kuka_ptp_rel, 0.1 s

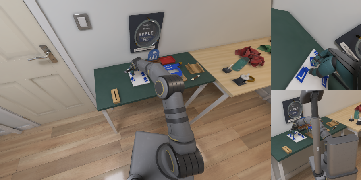R joints -18 51 14 66 -25 28 19, 617 276 862, 0 0 -100, 93 37 0, 15, tips 13 25 105, 20 53 106, 5 53 105. Torso joints 496. Base. Camera 13 169 1460, 59 8 -80, 13 -99 0

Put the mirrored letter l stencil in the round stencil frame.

PTP_REL {A1 -0.12, A2 0.44, A3 -0.22, A4 0.06, A5 -0.12, A6 -0.51, A7 0.19}
GRIP(15.3)
